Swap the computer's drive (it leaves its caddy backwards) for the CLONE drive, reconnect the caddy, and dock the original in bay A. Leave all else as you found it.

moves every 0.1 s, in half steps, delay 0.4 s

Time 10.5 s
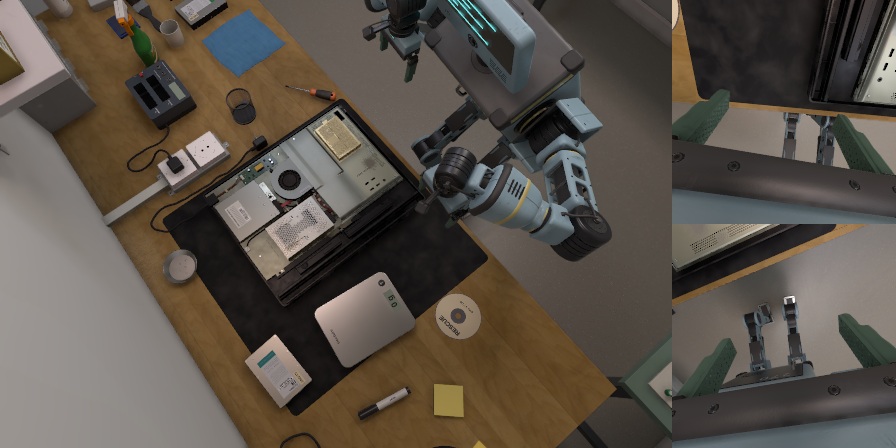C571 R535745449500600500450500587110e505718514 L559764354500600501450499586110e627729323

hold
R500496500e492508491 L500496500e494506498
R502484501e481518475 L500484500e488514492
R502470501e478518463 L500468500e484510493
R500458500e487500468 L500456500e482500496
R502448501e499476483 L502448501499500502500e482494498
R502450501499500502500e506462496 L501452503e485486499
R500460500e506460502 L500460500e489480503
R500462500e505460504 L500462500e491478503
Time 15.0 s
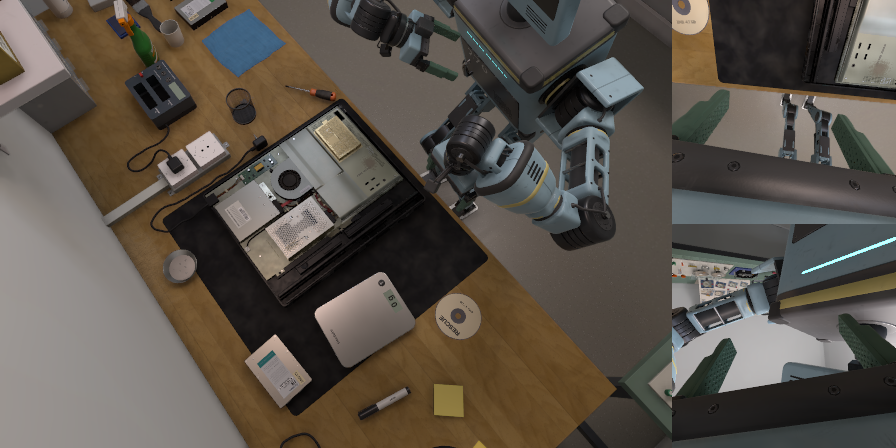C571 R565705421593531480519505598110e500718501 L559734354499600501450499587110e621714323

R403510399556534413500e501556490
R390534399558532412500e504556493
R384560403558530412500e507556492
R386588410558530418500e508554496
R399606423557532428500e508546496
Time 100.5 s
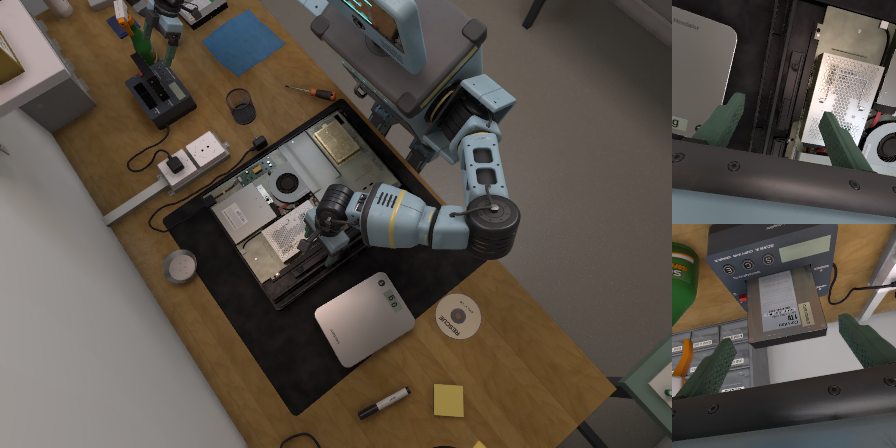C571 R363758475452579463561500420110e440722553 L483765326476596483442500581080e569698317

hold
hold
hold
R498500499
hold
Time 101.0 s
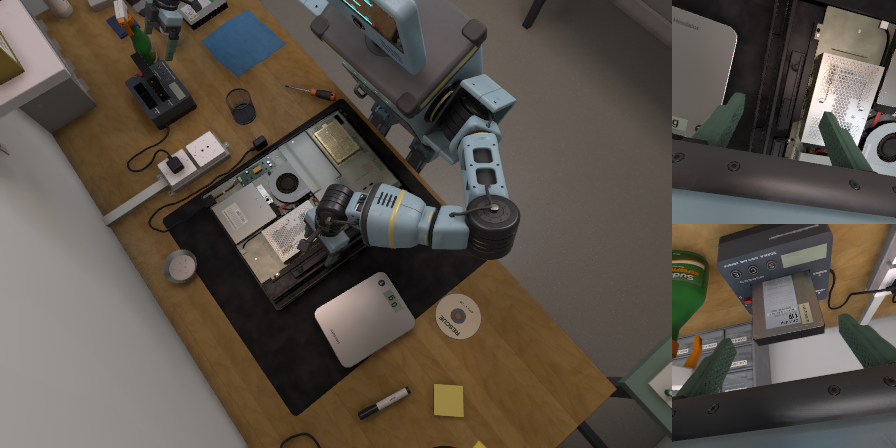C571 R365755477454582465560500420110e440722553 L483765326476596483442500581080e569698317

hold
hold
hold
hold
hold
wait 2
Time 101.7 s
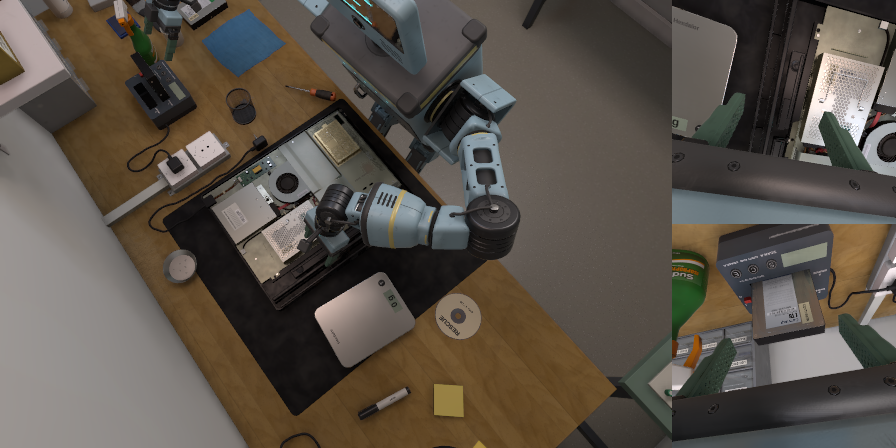C571 R365755477454582465560500420110e440722553 L483765326476596483442500581080e569698317

hold
hold
hold
hold
hold
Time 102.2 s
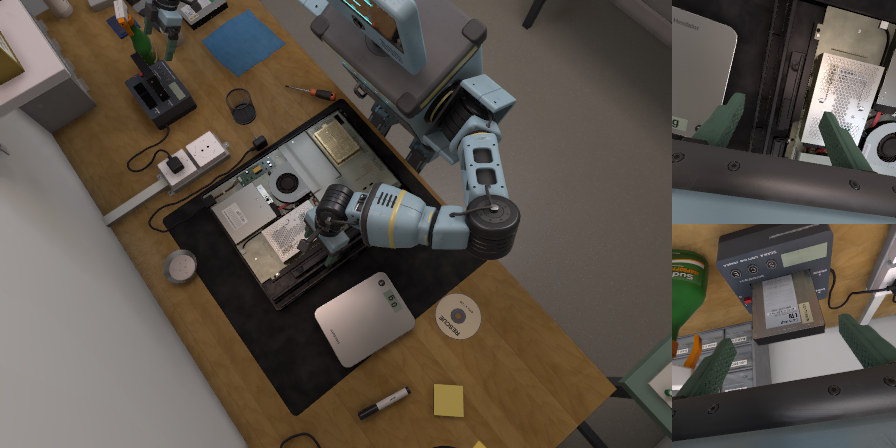C571 R365755477454582465560500420110e440722553 L483765326476596483442500581080e569698317

done
